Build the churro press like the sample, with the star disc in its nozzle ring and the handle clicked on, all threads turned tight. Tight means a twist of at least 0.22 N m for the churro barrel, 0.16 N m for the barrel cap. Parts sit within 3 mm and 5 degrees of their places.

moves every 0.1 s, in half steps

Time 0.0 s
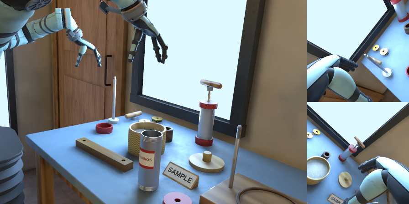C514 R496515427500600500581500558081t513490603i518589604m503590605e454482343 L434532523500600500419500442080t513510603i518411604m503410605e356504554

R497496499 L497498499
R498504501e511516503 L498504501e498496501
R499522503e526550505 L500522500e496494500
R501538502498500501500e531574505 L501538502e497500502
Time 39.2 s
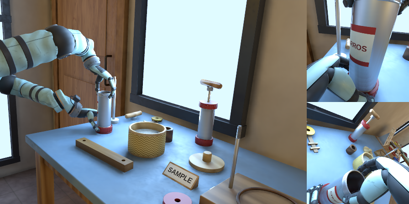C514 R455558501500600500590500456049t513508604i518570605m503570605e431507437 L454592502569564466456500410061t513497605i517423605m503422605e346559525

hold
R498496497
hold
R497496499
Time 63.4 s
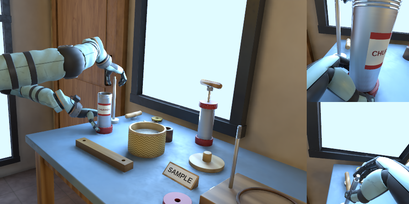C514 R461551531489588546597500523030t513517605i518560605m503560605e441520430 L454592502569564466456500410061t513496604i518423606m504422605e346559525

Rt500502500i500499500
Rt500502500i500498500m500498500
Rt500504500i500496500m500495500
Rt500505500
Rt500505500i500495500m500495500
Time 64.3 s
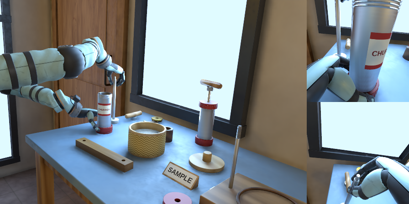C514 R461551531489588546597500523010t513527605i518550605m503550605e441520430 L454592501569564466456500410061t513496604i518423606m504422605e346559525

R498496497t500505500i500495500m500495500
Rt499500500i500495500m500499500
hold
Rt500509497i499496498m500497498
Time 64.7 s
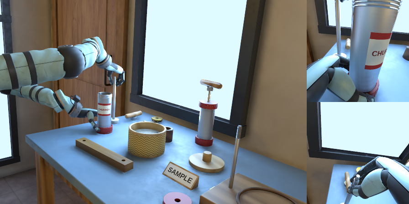C514 R461551531489588546597500523007t513527605i518545606m503548605e441520430 L454592501569564466456500410061t513496604i518423606m504422605e346559525

Rt502517495i499494497m500495498
Rt502517495i499494497
R497492499t501514495m501495498
R497476499i500492497m501494498
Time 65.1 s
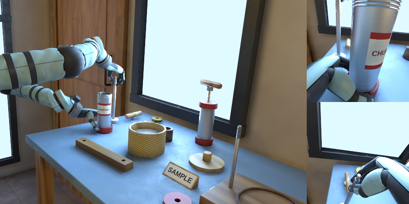C514 R461550531489588546597500523004t513531604i517546605m503548606e441520430 L454592501569564466456500410061t513496604i518423606m504422605e346559525

R496454498m501494497
R499432494502494499500t501513495i499492496m500493497
R502412487504486500500
R507394472507474503500t502515494i499492496m501492496
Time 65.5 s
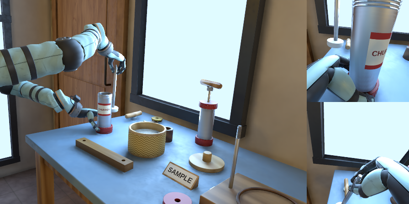C514 R461535529485587547595500530003t513531604i517545605m503548606e440515429 L454592502569564466456500410061t513496604i518423606m504422605e346559525

R509382457508460502500t502517493i499490496
R512386439507448503500t502518493m501492496
R510392424505442504500
R507406411505434504500
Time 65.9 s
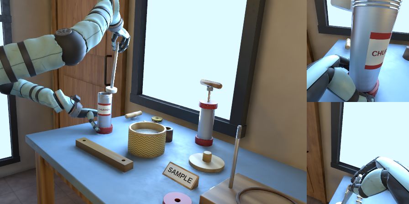C514 R463511515465585541576500565003t513531604i517545605m503548605e444509419 L454592501569564466456500410061t513496604i518423606m504422605e346559525

R503426405505430504500
R499464418505442504500
R499496442502458503500
R497514469499476503500
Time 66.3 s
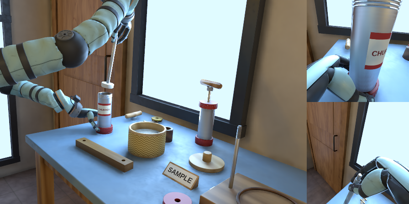C514 R464505500452583528548498588003t513531604i517546605m503548605e447510412 L454592501569564466456500410061t513496604i518423606m504422605e346559525

R496518490
R494510499
hold
hold
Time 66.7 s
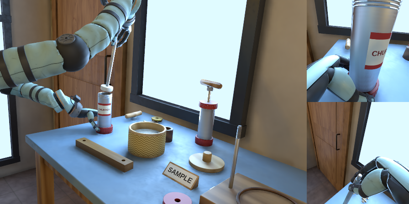C514 R464508499450583526544499590003t513531604i517546605m503548605e448512411 L454592501569564466456500410061t513496604i518423606m504422605e346559525

hold
hold
hold
R496496500
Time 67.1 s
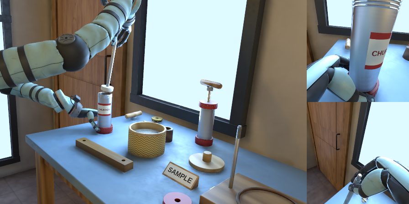C514 R464508499450583525545499590003t513531604i517546605m503548605e448512411 L454592501569564466456500410061t513496604i518423606m504422605e346559525

hold
hold
R494496499
hold
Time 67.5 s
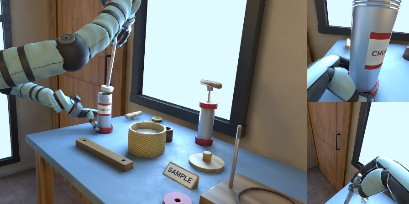C514 R464508499450583525545499590003t513531604i517546605m503548605e448512411 L454592501569564466456500410061t513496604i518423606m504422605e346559525

R494496499
R489500502
R485502507t501517493i500489495
R484504508e498500501
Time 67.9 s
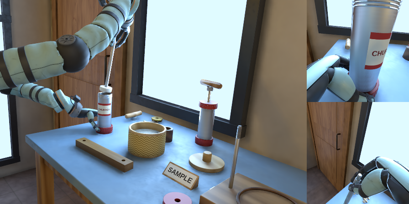C514 R462508500450583526545499590003t513531604i517545605m503548605e448513411 L454592501569564466456500410061t513496604i518423606m504422605e346559525

R483504506
R488504503
R494504501
R500502500i498492497m501491496
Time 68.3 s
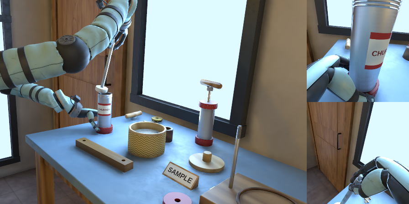C514 R461511501450583525545499590002t513531604i518543604m503548605e449513410 L454592501569564466456500410061t513496604i518423606m504422605e346559525

R503500498
R505498497
R505498497
R503498498
